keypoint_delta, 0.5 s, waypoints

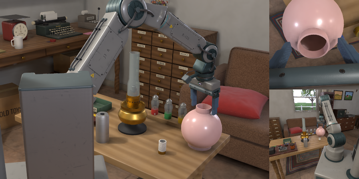R 279 516 1192, 10 99 9, -62 -1 79, 90. Base. Camera 1460, 1 36 93, 100 -3 0

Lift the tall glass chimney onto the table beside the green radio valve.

R485449509499500501499500501 B500500500
